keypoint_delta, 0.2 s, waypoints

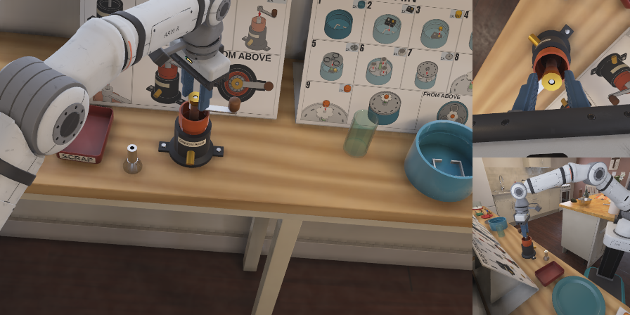R 19 897 864, 0 100 0, -68 0 73, 35. Camera 1055, 8 78 63, 99 -11 0

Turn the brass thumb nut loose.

R500499500500501500500501500
